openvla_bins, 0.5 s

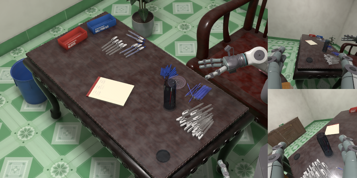R 316 -83 1645, -96 26 10, -2 -42 91, 126, tips 0 -75 146, 12 74 147, -12 74 147. L 245 301 1287, -50 -54 68, 83 -50 22, 126, tips 0 75 145, 12 -74 147, -12 -74 147. Camera 1412, -6 -68 -73

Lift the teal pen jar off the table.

128 128 128 128 128 128 255 128 128 128 128 128 128 128 128 128 129 128 127 128 128 128 255 128 128 128 128 128 128 128 128 128
